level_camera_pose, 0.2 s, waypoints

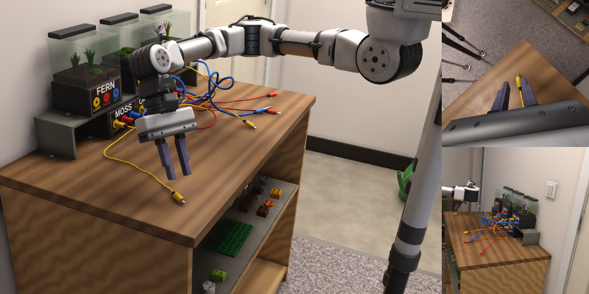R -62 463 826, 29 87 -40, -81 1 -58, 25. Camera 525, 2 44 90, 100 -5 0
R484616457529587460419501442025

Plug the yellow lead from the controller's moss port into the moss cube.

R485618456529587461419501441025
